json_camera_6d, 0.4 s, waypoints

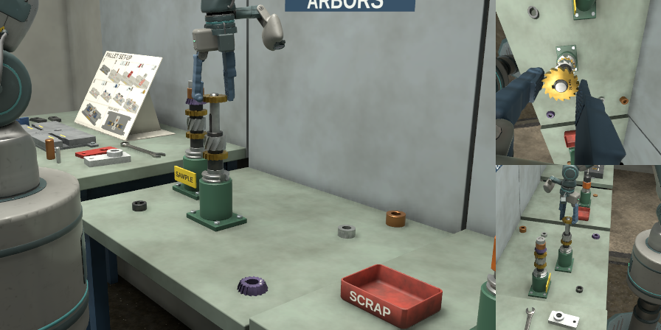R -47 -155 1285, 8 96 29, 95 -15 26, 56. Base. Camera 473, 0 -97 -26
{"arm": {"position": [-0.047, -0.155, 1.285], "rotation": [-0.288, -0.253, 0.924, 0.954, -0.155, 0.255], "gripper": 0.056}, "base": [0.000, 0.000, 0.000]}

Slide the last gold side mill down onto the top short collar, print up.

{"arm": {"position": [-0.047, -0.131, 1.291], "rotation": [-0.288, -0.253, 0.924, 0.954, -0.154, 0.256], "gripper": 0.046}, "base": [0.000, 0.000, 0.000]}
